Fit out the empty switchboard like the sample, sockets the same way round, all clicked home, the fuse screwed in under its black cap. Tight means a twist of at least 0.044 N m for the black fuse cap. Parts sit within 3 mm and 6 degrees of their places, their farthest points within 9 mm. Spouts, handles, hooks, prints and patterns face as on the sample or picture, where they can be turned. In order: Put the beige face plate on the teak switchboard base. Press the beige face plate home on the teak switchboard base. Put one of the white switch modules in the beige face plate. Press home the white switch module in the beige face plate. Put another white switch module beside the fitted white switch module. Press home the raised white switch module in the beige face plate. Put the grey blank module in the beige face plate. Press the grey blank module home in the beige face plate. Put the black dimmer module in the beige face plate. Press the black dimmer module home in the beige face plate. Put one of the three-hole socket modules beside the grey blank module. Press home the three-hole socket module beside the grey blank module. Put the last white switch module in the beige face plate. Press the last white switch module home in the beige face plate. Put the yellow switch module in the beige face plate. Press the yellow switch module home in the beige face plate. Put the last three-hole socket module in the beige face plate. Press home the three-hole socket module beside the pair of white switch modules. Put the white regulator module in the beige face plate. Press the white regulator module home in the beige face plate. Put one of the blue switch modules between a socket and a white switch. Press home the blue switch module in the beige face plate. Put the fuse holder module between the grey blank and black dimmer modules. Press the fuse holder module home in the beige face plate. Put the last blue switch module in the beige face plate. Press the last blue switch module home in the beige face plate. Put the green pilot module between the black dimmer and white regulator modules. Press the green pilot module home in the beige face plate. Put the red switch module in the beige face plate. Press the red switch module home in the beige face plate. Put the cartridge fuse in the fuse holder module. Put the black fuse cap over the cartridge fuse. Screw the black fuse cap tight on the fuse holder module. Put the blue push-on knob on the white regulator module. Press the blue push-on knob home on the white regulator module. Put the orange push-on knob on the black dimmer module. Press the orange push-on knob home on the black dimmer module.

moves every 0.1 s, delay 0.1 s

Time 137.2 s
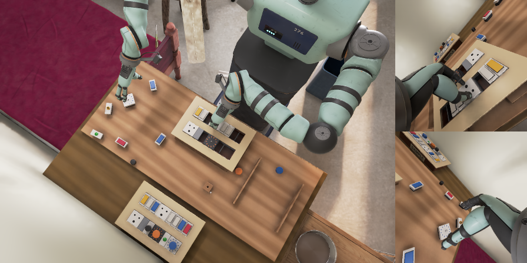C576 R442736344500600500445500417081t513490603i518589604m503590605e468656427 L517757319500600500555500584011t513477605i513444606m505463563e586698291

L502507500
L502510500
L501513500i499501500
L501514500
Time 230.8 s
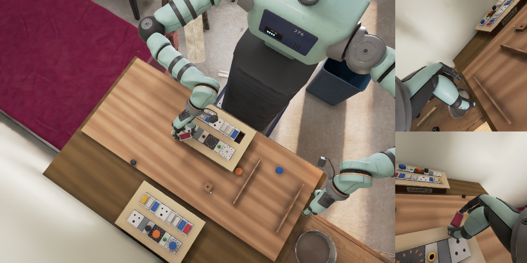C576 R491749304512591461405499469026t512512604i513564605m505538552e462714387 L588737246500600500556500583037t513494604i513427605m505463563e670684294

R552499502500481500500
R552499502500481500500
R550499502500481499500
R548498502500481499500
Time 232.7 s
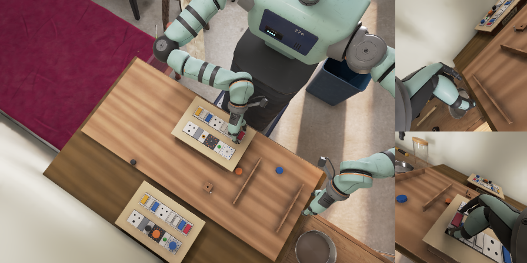C576 R538754305534591478445501416026t512512604i513564605m505538552e473722374 L588737246499600500556500583037t513494604i513427605m505463563e670684294

R499501501
R499504501499501500500
R499505501
R500504501
R500503502
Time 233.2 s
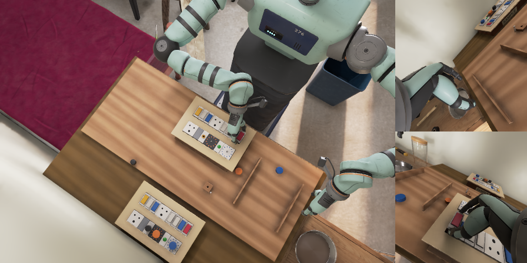C576 R538756305534591477444500417026t512512604i513564605m505538552e473723375 L588737246499600500556500583037t513494604i513427605m505463563e670684294

R500503502
hold
hold
hold
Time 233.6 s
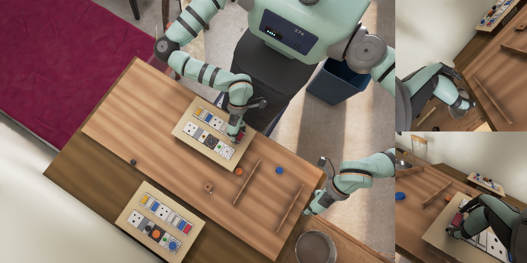C576 R538757305534591477444500417026t512512604i513564605m505538552e474724375 L588737246499600500556500583037t513494604i513427605m505463563e670684294

R500502501
R500505502t500510499i501490498
R500503502t500503500i500497500
Rt500499500i500501500
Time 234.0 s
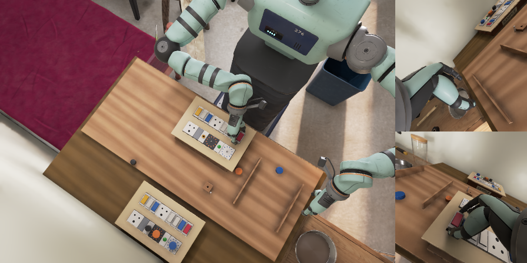C576 R538759305534591477444500417026t512512604i513564605m505538552e474725376 L588737246499600500556501583037t513494604i513427605m505463563e670684294

Rt500498500i500501500
Rt500498500i500502500
Rt500497500i500502500
Rt500494500i500507500m500500502
Rt499492500i500509500m500499505
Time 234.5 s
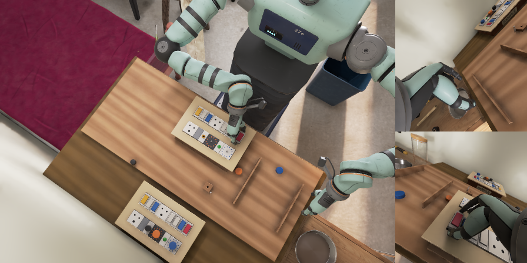C576 R538759305534591477444500417029t513510604i513567605m505538552e474725376 L588737246499600500556500583037t513494604i513427605m505463563e670684294

Rt499493500i500509500m500498506
Rt499494500m500499506
Ri500501500m500500505
Ri500498500
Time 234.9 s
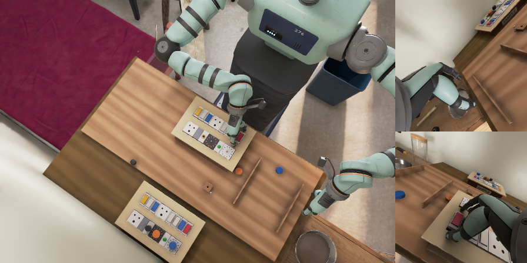C576 R538759305534591477444500417039t513504605i513576605m505536559e474725376 L588737246499600500556500583037t513494604i513427605m505463563e670684294

Ri500497500
Rt499500500i500499500m500500501
Rt500503500i500498500
Rt500509500i500493500m500500499
R500497501501500502500t500514500i501488500m500500497
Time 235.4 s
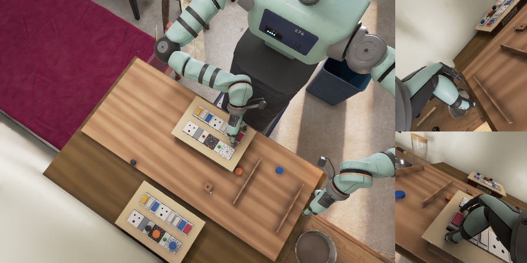C576 R538759305534591477444500417041t513502605i513574605m505536562e474725376 L588737246499600500556500583037t513494604i513427605m505463563e670684294

R501490500504500507500t500514500i501488500
R503483500508500512500t500512499i501489499m500500497
R503485500510500515500t501512498i501488498m500500497
R503492500510500515500t501512498i501488498
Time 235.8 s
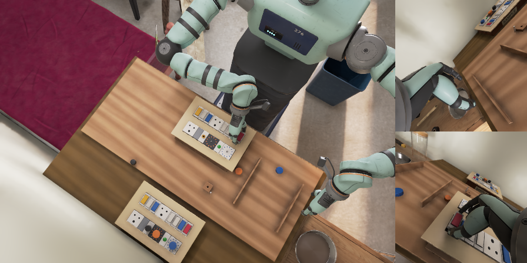C576 R539756305525595483444500417026t513512605i513565606m505536559e476720370 L588737246500600500556500583037t513494604i513427605m505463563e670684294

R502496500510500515500t501513498i501487498m500500497
R501498500509500514500
R501498501505500509500t501511498i501489498m500500498
Rt500507499i500493499m500500498
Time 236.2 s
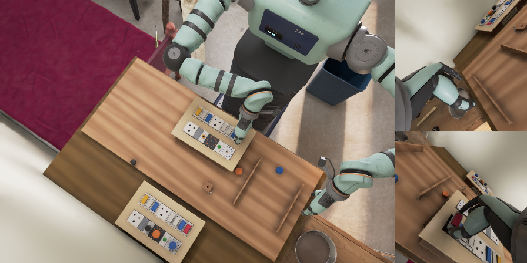C576 R539754305503600498444500417025t513513604i513565605m505536555e484711360 L588737246499600500556500583037t513494604i513427605m505463563e670684294

Rt500505499i500494499m500501499
hold
Rm500501501
Rt500507500m500500501
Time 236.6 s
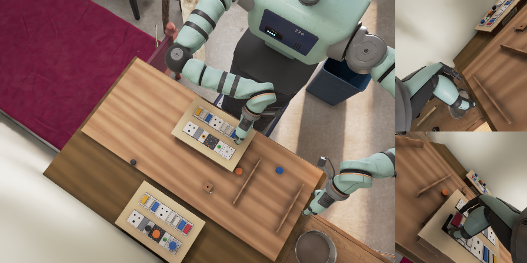C576 R539754305500600499444499417027t513512604i513565605m505537554e485710359 L588737246500600500556500583037t513494604i513427605m505463563e670684294

Rt500508499i500493499
R500499502500499500500t501510499i501492499m500500499
Rt501511499i501490499
Rt501509499i501491499
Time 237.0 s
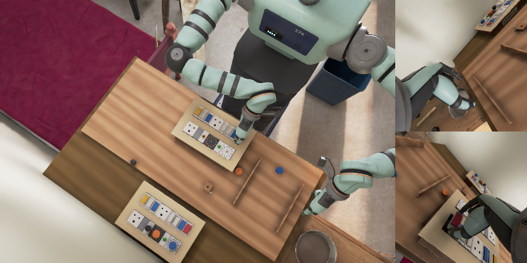C576 R539754305500600500445499417026t513512604i513565605m505537555e485710359 L588737246499600500556500583037t513494604i513427605m505463563e670684294

Rt500506500i500494500
Rm500500501
R500500502i500494499
R500502502
R500504502
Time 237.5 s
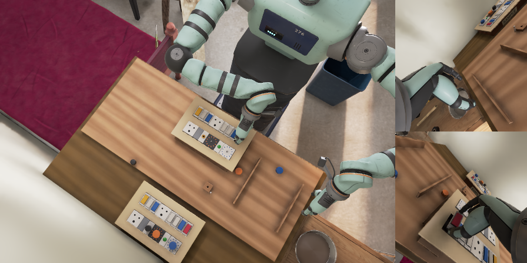C576 R539754305500600499445499416027t513512605i513565606m505537554e485710359 L588737246499600500556501583037t513494604i513427605m505463563e670684294

R500507502t500507499i501493499
R499508502t500508499i501491499
R499508502t499510499i501490499m500500499
R499508502t499510499i501489499
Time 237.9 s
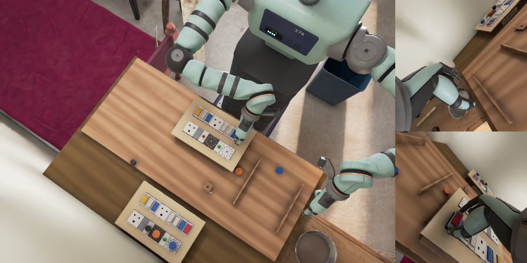C576 R539757305500600500445500416026t514513605i513565605m505537555e485712359 L588737246499600500556500583037t513494604i513427605m505463563e670684294

R499509502t499512498i501488498m500500498
Rt498512498i500487498
Ri501487498
R499505502
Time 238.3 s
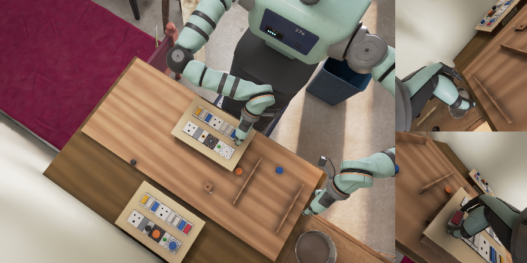C576 R539759305500600499445499416026t514513604i513565605m505537553e485713360 L588736246499600500556501583037t513494604i513427605m505463563e669684294

hold
Rt499509499i501490499
R499502502t499503500i500497500
R499498501t500499500i500501500
R500497501t500498500i500501500
R500496502t500498500i500502500
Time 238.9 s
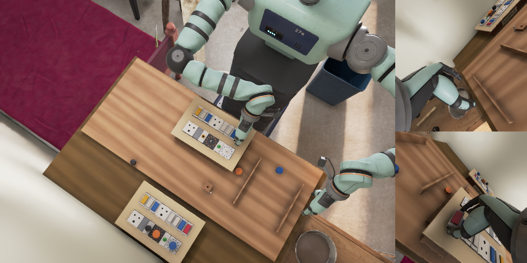C576 R539759305500600500445500416027t514512604i513566605m505537553e485713360 L588737246499600500556500583037t513494604i513427605m505463563e669684294

R500493502t500498500i500502500
R500489502t500495500i500505500m500500502
R500486501t499495500i499506500m500499505
R500485501t499496500m500500505
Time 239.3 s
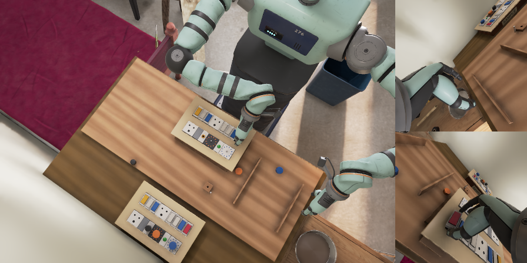C576 R539756305500600500445500416032t514509604i513569605m505537553e485711359 L588737246499600500556501583037t513494604i513427605m505463563e670684294

R500487501i500502500m500500505
R500491502t499499500i500501500m500500505
hold
hold
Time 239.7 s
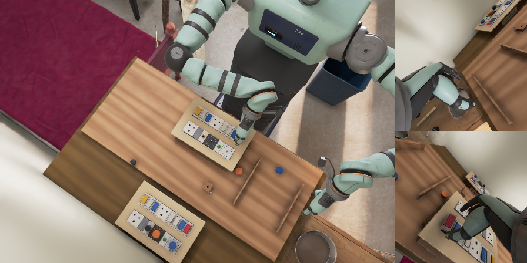C576 R539752305500600499445499416038t513505604i513573605m505537560e485708359 L588737246499600500556500583037t513494604i513427605m505463563e670684294

Rm500500501
hold
R500498501t500502500i500498500
R500495501500500501500t500501500i500499500
R500492501501500503500
R501494500504500508500
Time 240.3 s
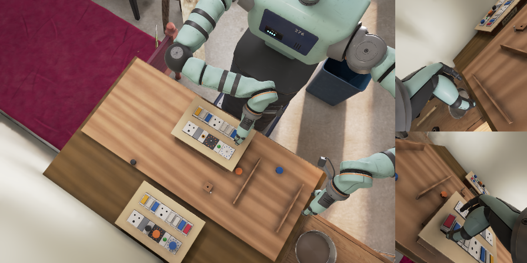C576 R539751305499600500445499416036t513506604i513573605m505537562e485707358 L588737246499600500556500583037t513494604i513427605m505463563e670684294

R503498499507500511500
R504503499507500511500
R503506500506500510500
R502505501504500506500
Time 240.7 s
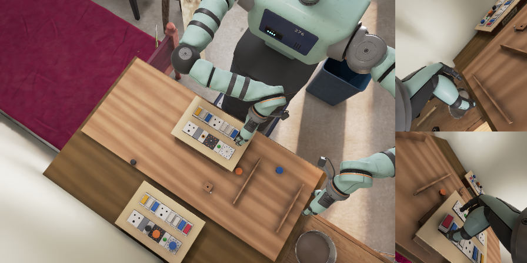C576 R540751304485599508445499416036t513506604i513573605m505537562e492701353 L588737246499600500556500583037t513494604i513427605m505463563e670684294

R500503501
hold
R499500502500499500500
R500499502
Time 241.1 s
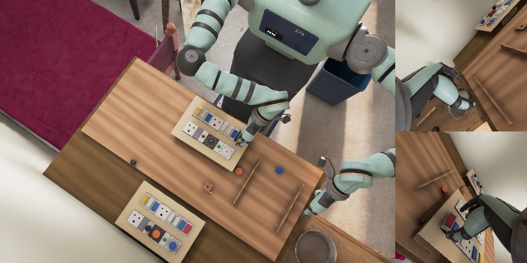C576 R540753304480597512445499416036t513506604i513573605m505537562e495700352 L588737246499600500556500583037t513494604i513427605m505463563e670684294

hold
hold
hold
R500503501
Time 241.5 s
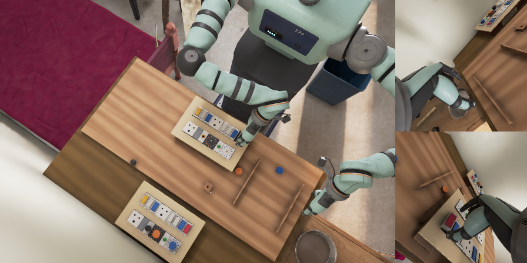C576 R540753304480597512446499416036t513506604i513573605m505537562e495701352 L588737246499600500556500583037t513494604i513427605m505463563e670684294

R500508501
R500508502
R500506502t500502500i500497500
R500504502t500505500i500495500
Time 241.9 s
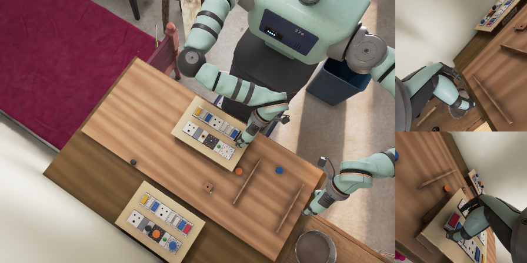C576 R540756304480597512446499416036t513506604i513573605m505537562e495703352 L588737246499600500556500583037t513494604i513427605m505463563e670684294

R499502502i500495500
R499501501t500505500i500495500
R500500501t500504500i500495500
Rt500504500i500495500
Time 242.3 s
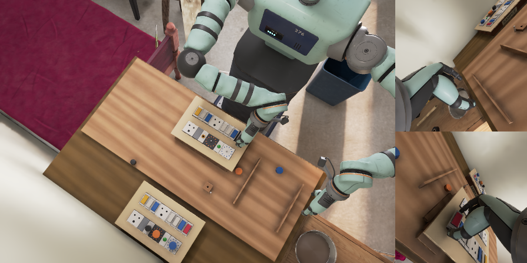C576 R540758304480597512446499416029t513510604i513567605m505537562e495704352 L588737246499600500556500583037t513494604i513427605m505463563e670684294

Rt500501500i500498500
Rt501506499i501494499m500500499
Rt500511499i501489499m500500497
Rt500512498i501488498
Rt501513498i501487498m500500497
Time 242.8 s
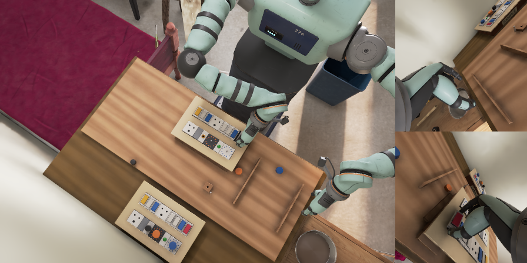C576 R540758304480597512446499416026t513512604i513565605m505537561e495704352 L588737246499600500556500583037t513494604i513427605m505463563e670684294

R500497502i501487498m500500497
R500496501
R501494501m500500497
R501492501
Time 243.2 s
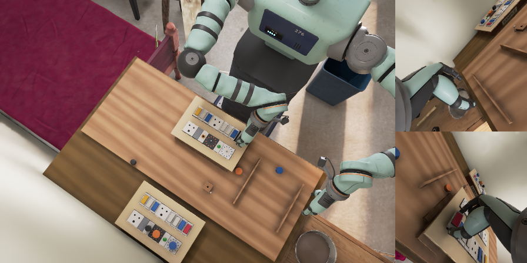C576 R540757304480597512446499416026t513513604i512565605m505537557e495704352 L588737246499600500556500583037t513494604i513427605m505463563e670684294

R500489501499501500500
R500487502499501499500m500500498
R499490503497500495500e490504505
R497493503494500491500
